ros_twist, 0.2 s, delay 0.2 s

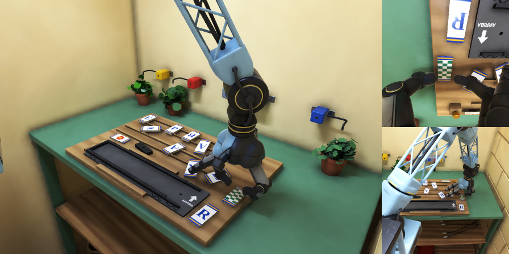R 646 -292 869, 8 6 -99, -26 97 4, 35, tips 0 -30 158, 30 125 157, 0 28 160, -30 125 157. Camera 231 -704 1330, 49 75 -45, 84 -55 1

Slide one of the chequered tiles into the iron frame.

twist: {linear: {x: -0.007, y: 0.000, z: -0.031}, angular: {x: 0.00, y: 0.00, z: 0.00}}
gripper: {position: 0.035}
thumb: {thumb_x: 0.000, thumb_y: 0.000, thumb_z: 0.000}
index: {index_x: 0.000, index_y: 0.000, index_z: 0.000}
middle: {middle_x: 0.000, middle_y: 0.000, middle_z: 0.000}
ring: {ring_x: 0.000, ring_y: 0.000, ring_z: 0.000}
